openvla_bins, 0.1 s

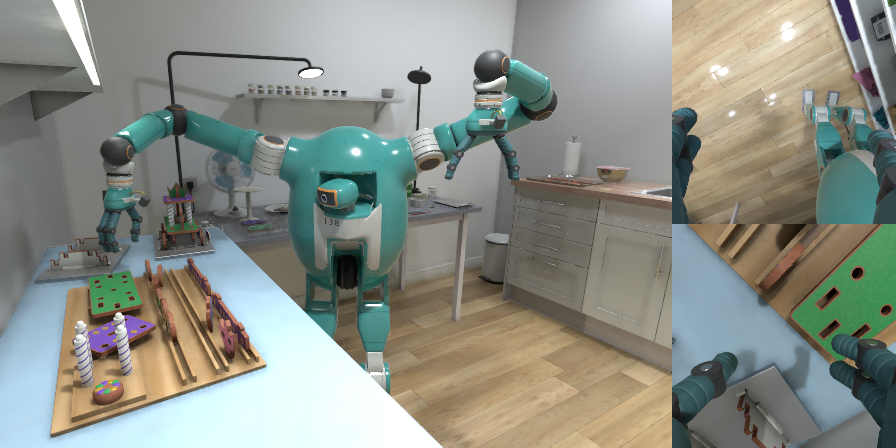R -560 46 1039, -7 97 25, -17 24 -96, 72, tips 0 -45 146, 12 44 146, -12 44 146. L 341 -118 923, 0 97 25, -100 -1 3, 126, tips 0 75 145, 12 -74 147, -12 -74 147. Base. Camera 414, 0 -97 -25

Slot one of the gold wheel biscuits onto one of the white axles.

138 128 124 131 114 128 146 128 128 128 128 128 128 128 128 128 128 128 128 128 128 128 255 128 128 128 128 128 128 128 128 128 128 128 128
